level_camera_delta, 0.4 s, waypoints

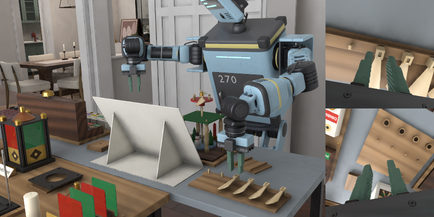R -147 318 1732, 0 100 0, 100 0 -1, 26. L 225 490 1136, 3 100 3, 77 0 -64, 24. Base. Camera 551, -1 24 97, 100 4 0

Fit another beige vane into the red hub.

R500500500 L501522500500501500508 B500500500
